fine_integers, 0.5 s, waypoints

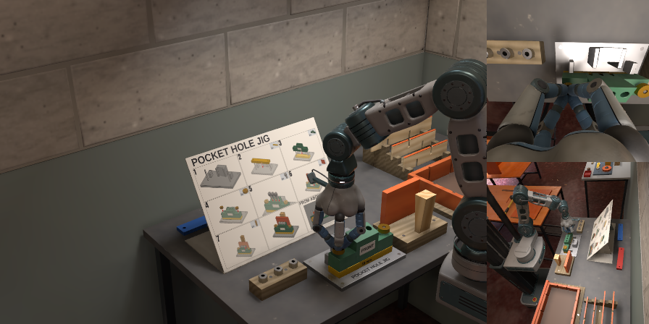R 379 249 101, 0 1 -100, -78 -63 0, 5, tips 0 -12 155, 12 0 155, 0 12 155, -11 0 155. Base. Camera -402 1237 926, 67 -60 -44, -68 -73 -4
37888,24879,10107,-28317,13481,30,488,0,-1222,15509,1215,0,15492,0,1166,15494,-1117,0,15505,0,0,0

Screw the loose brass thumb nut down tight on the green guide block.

37852,24821,10558,-31423,637,24,1121,0,-1674,15794,1685,0,15770,0,1627,15785,-1678,0,15779,-5,0,2
